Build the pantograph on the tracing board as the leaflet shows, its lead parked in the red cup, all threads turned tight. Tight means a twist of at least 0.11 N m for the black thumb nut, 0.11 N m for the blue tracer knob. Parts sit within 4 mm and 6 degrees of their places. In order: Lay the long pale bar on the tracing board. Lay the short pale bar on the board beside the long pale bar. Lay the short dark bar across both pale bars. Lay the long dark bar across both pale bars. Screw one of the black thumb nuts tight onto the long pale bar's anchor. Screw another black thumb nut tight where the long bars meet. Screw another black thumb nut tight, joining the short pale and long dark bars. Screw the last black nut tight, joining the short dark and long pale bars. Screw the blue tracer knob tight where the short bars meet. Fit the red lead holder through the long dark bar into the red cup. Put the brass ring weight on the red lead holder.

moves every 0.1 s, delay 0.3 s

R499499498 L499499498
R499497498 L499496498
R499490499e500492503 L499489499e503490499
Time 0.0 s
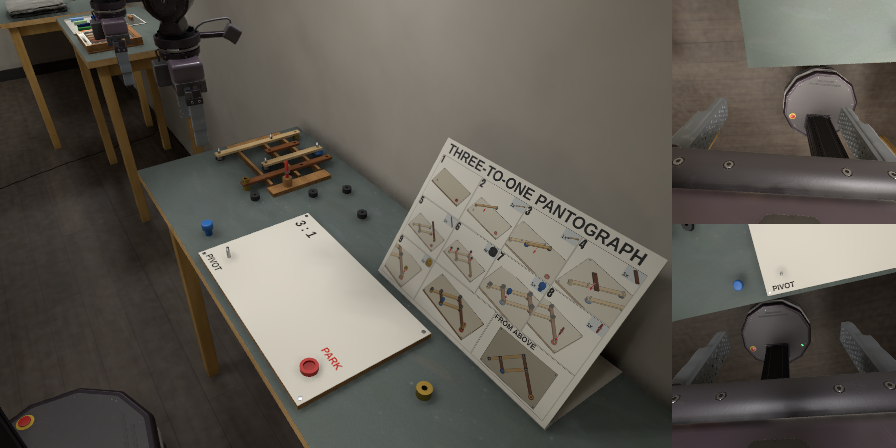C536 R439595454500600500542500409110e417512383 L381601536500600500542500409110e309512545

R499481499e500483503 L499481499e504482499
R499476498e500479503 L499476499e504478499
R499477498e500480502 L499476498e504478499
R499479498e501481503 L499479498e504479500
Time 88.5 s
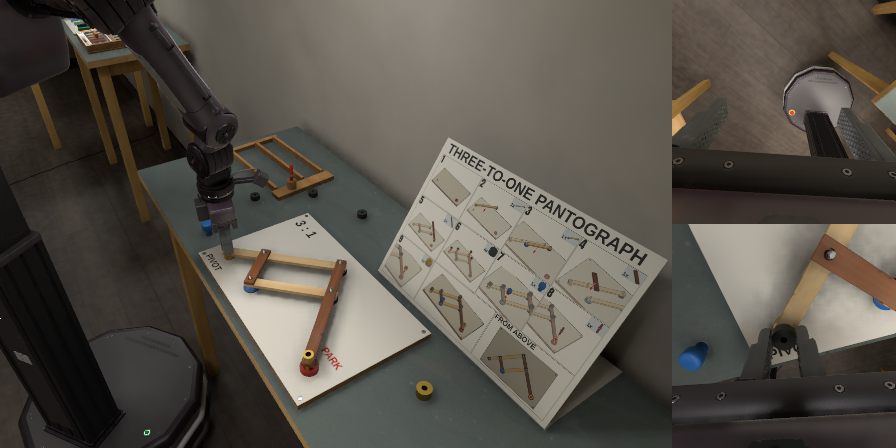C536 R443664457500600501532501405023e431530419 L304588612500600500593500462110e245499570

hold
R499500499500500500500
R499500499500508500500
R499500499500517500500
R499500499500518500500
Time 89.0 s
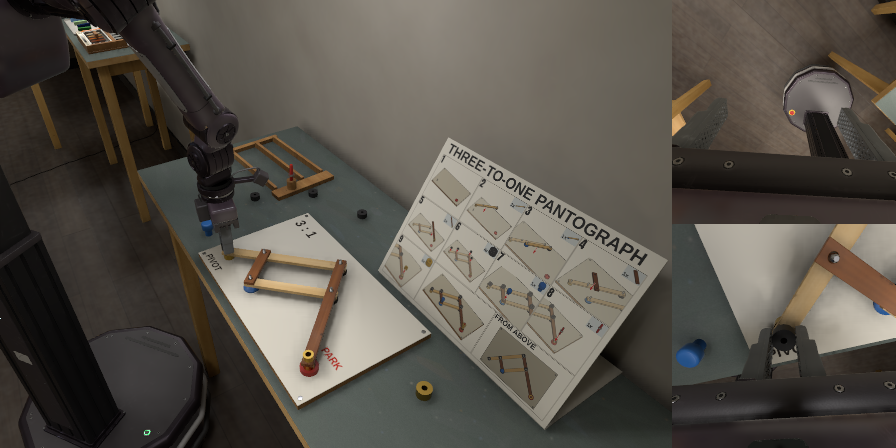C536 R443664457500600501537501407022e432530419 L304588612500600500593500462110e245499570

R499500499500514500517e495505496
R500500499500508500500
hold
hold
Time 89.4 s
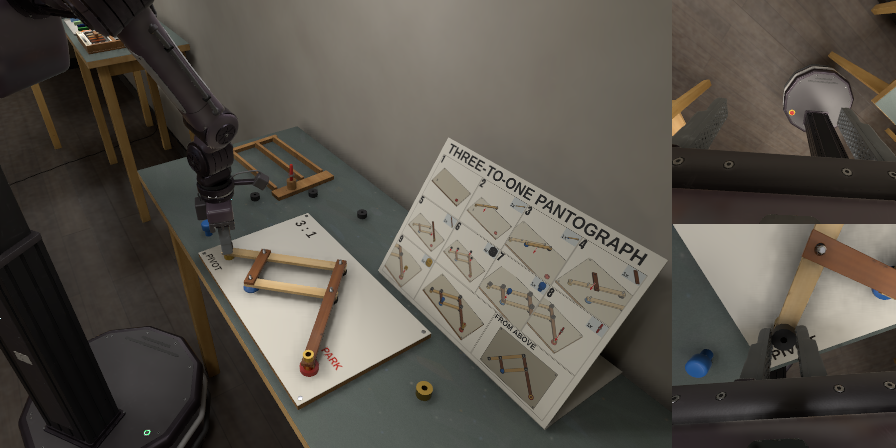C536 R443664457500600500518500402023e430531418 L304588612500600500593500462110e245499570

hold
R499499500
hold
hold
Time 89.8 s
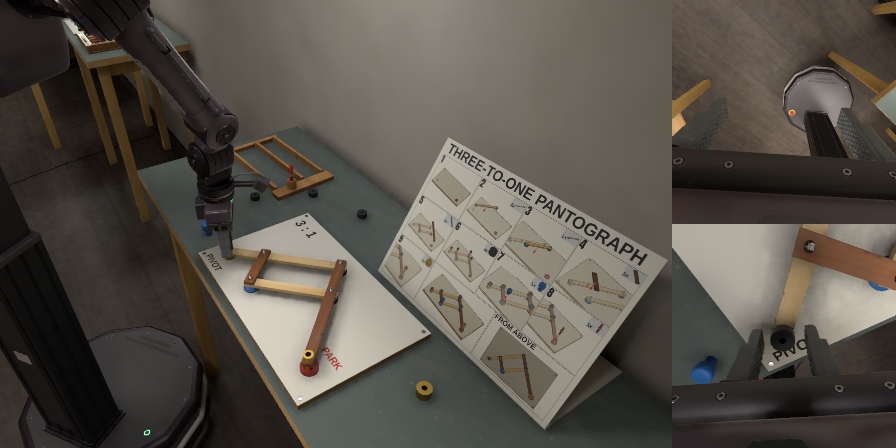C536 R443664457500600500514500401040e429531417 L304588612500600500593500462110e245499570

R499491499
R499482499
R499477499e492482499
R499477499e496478503
R499485499
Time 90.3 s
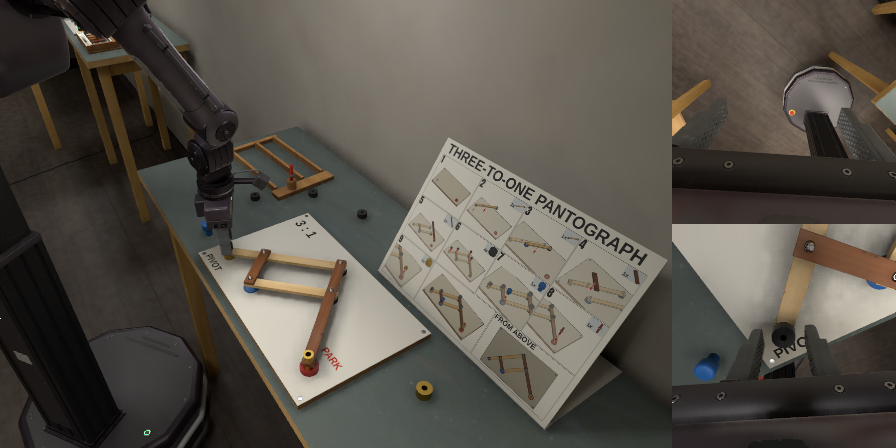C536 R443660457500600500514500401040e427529416 L304588612500600500593500462110e245499570

hold
hold
hold
hold
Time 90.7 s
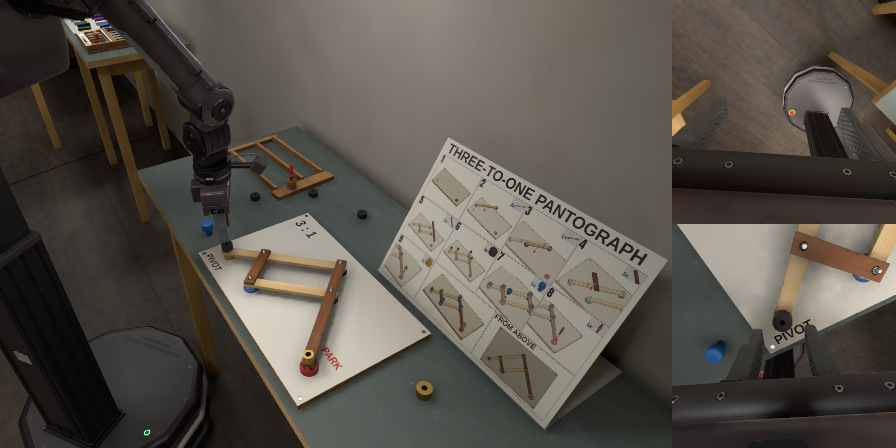C536 R443654457500600500514500401040e425522417 L304588612500600500593500462110e245499570

R499500500
R499500501
hold
hold
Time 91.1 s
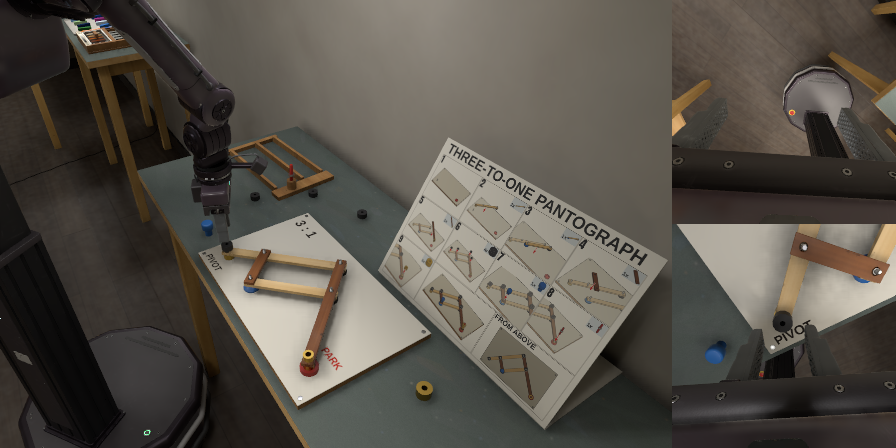C536 R443654457500600500514500401040e426523417 L304587612500600500593500462110e245499570

hold
B498497497
B492489489
B484478478
R502502495500500500500 B475467468
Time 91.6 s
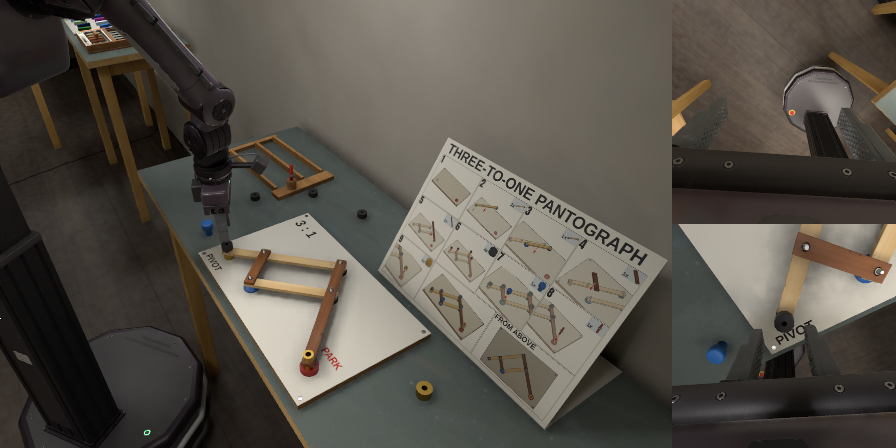C536 R443654456500600500513500401040e426523416 L305588612500600500592500462110e245499570

B469459460
B465454454
B464452453
B465454455
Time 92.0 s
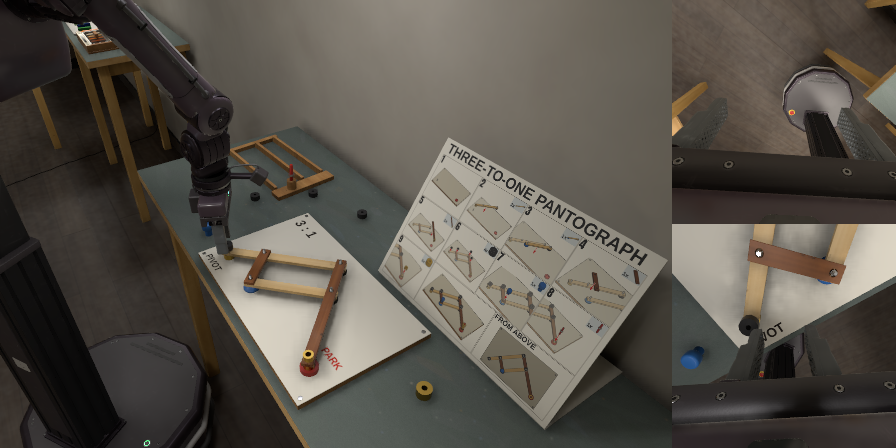C536 R447654438500600499506499400040e427523394 L320588603500600499589499455110e261499563

B469460459
B475468466
B483477477
B492489489
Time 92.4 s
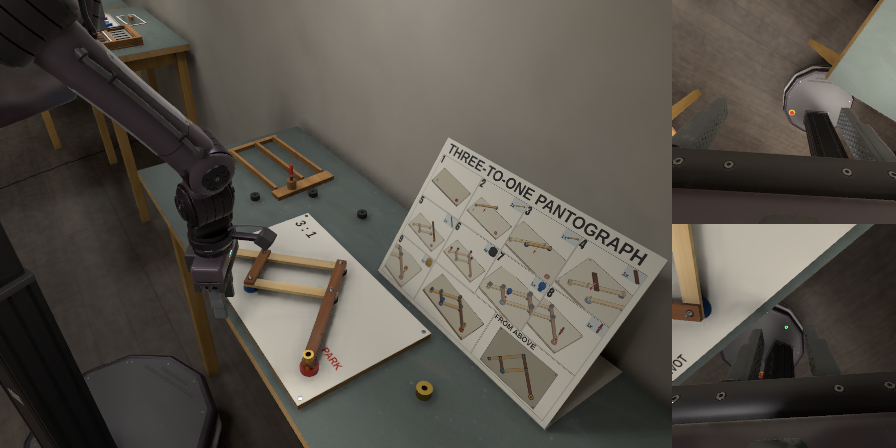C536 R453655397500600500492500400040e426523360 L351587579500600500582500443110e285499550

hold
hold
hold
hold
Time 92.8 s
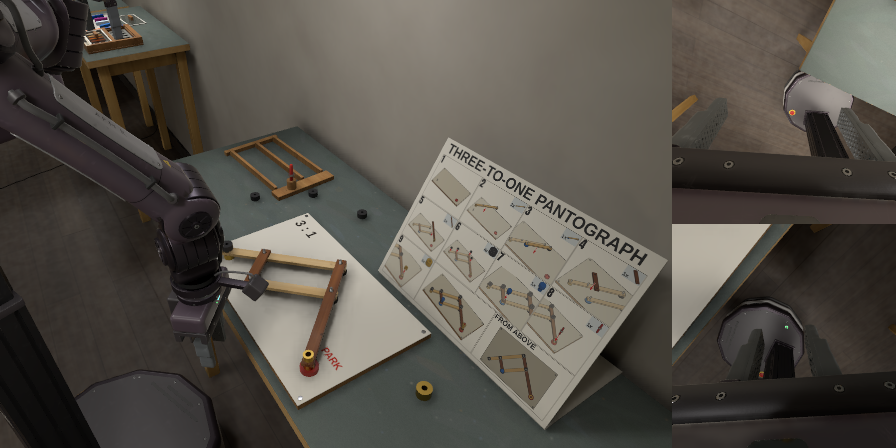C536 R452655381500600500486501401040e424523349 L361587569500600500579500438110e292499546

hold
hold
hold
hold
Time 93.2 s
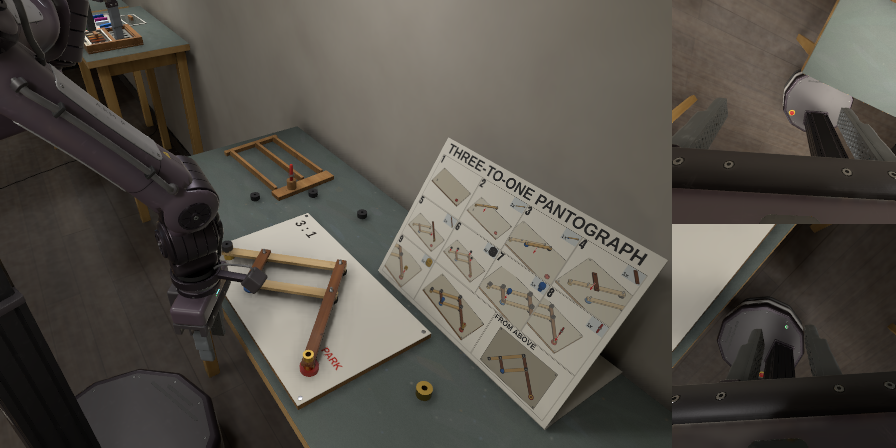C536 R452654384500600500486500401040e425523349 L360588571500600499579500439110e292499546

hold
R501492506500497500500
R505485512500492500500
R510485521500486500500
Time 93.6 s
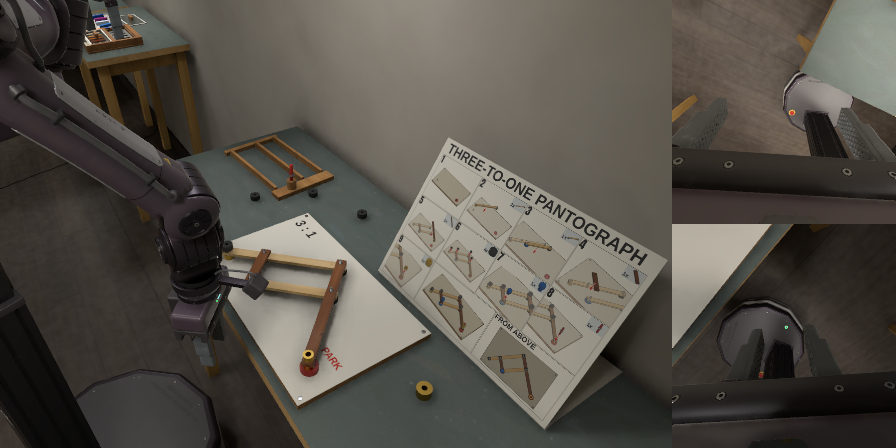C536 R452654382500600500486500401040e425523349 L361587570500600500579500438110e292499546

R516489531500480500500
R521494539500475500500
R524497544500472500500e540519512
R524498546500471500500e542522516
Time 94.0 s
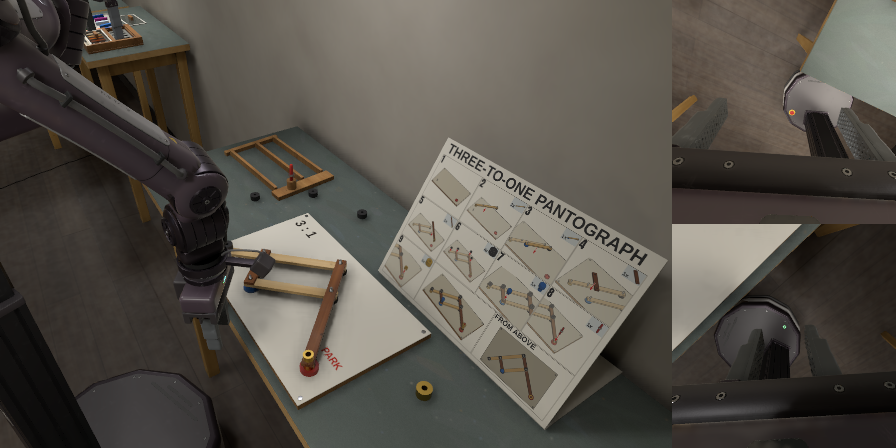C536 R457649392500600500506500400040e430522351 L360587570500600500579500438110e292499546

R524499546500470500500e542523520
R522501545500470500500
R521502546500471500500
R518502548500470499500
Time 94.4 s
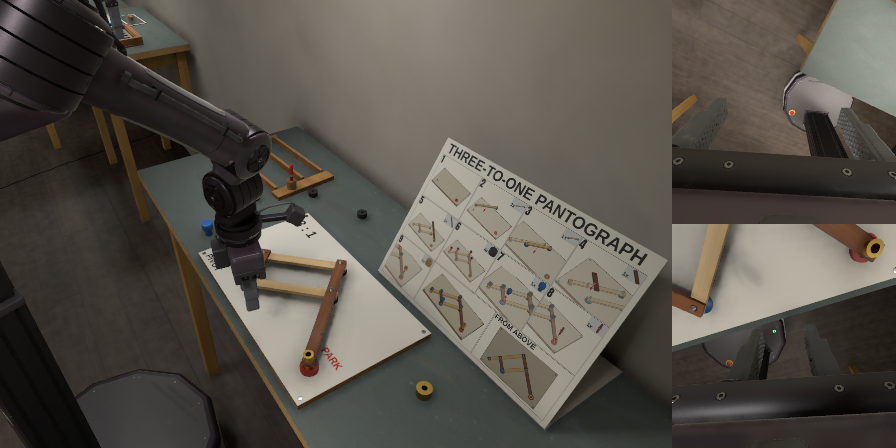C536 R468648412500600500549500413040e448531358 L361588570500600500579500438110e292499546

R515502549500469499500
R511502550500468500500
R506502551500467500500
R501502551500467500500
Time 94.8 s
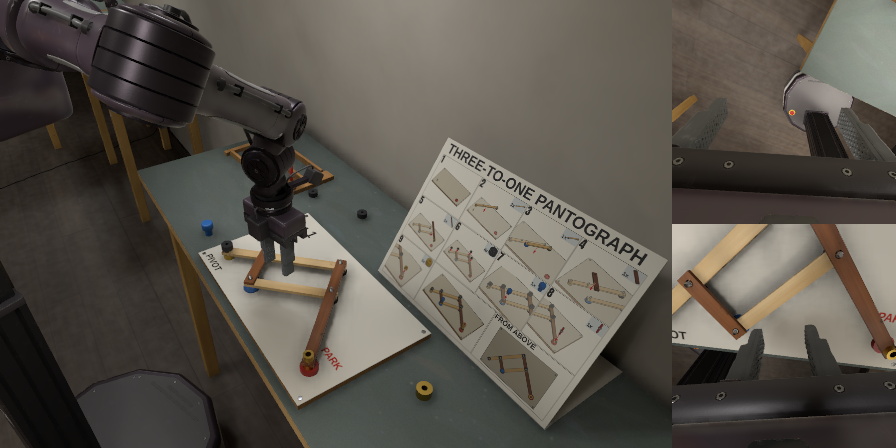C536 R476649430500600500579500439040e464540371 L361588570500600500579500438110e292499546

R497501551500467500500
R492502551500467499500e519514548
R487502550500468499500e516510549
R483502549500469500500
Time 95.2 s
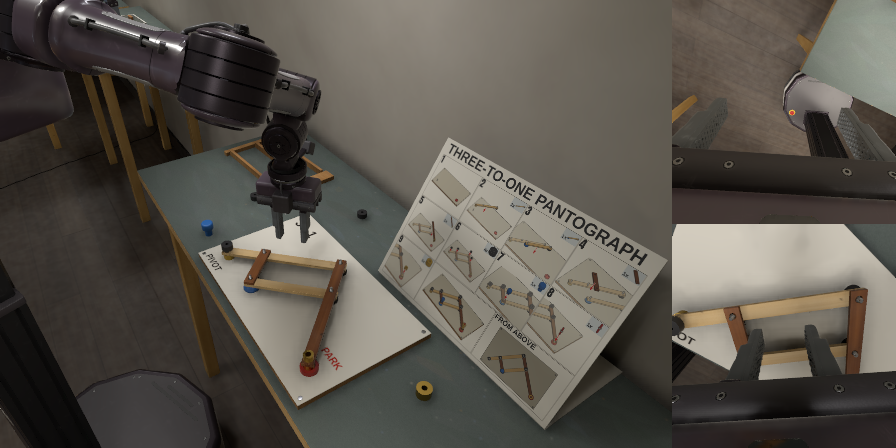C536 R479650453499600500599500485040e475549389 L361588570500600500579500438110e292499546

R479502547500469500500
R476502546501470500500
R474502544501471500500
R473502543500471500500
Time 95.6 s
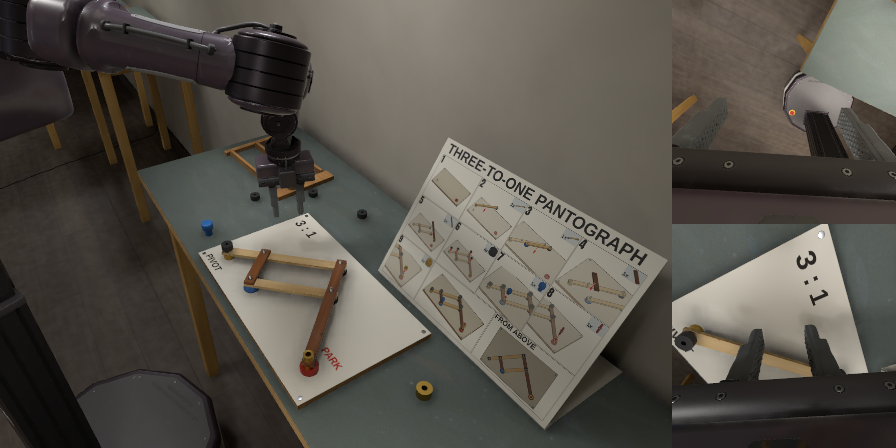C536 R473652475500600499594501533040e480554411 L360588570500600500579500438110e292499546

R473503544500471500500
R473505544500471500500e489504554
R473507542501473500500e486502551
R477509535501477500500
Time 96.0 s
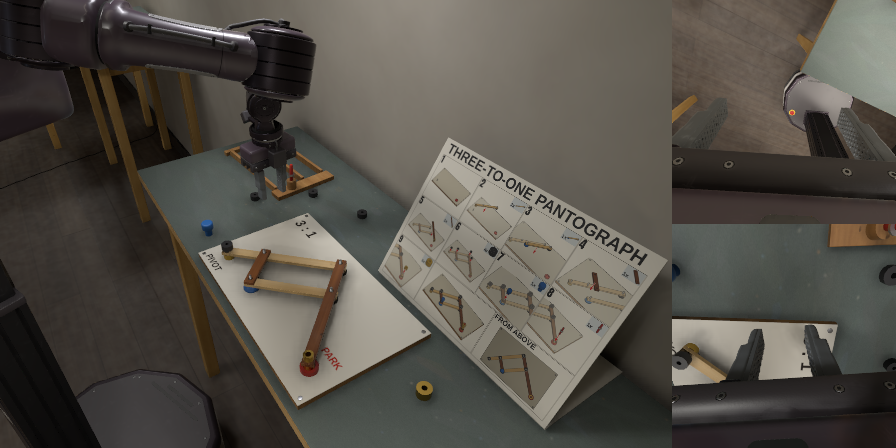C536 R462653495500600499570501571040e479558432 L360588570500600500579500438110e291499546

R483510526501482500500
R491510514501489500500
R496510506500495500500
R499507501
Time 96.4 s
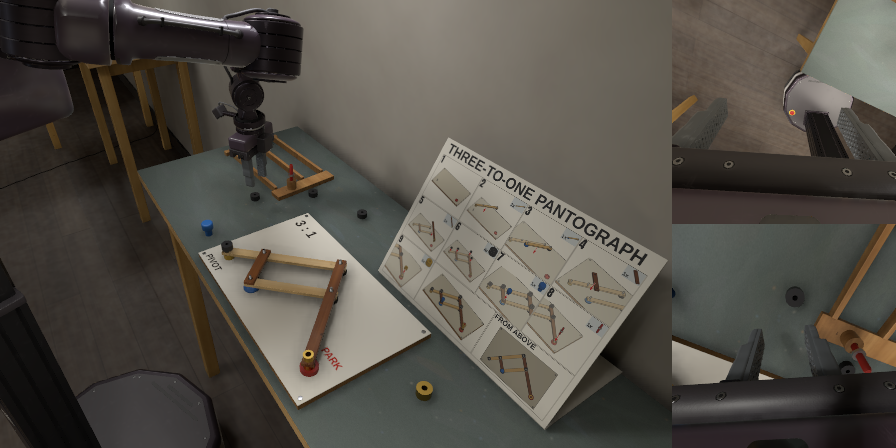C536 R450657514500600499535501594040e473559450 L360588571500600500579500438110e291499546

R499504499
R500502498
hold
hold
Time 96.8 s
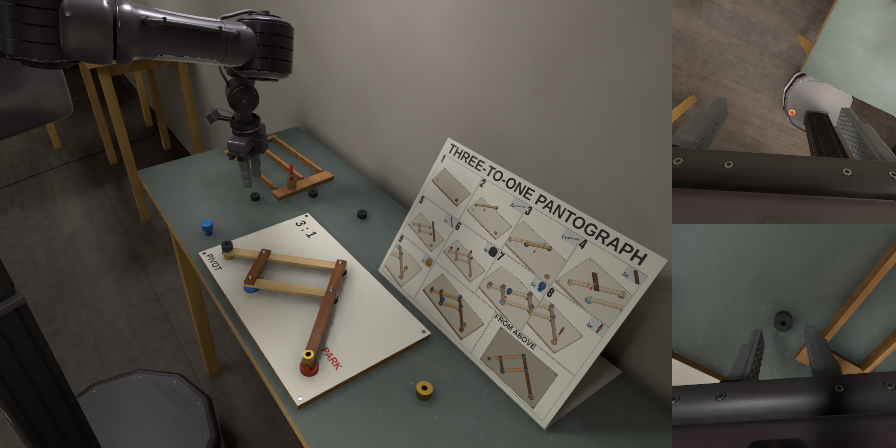C536 R449661516500600499531501595040e472561453 L360588570500600500579500438110e291499546

hold
hold
R501499498
R501499497
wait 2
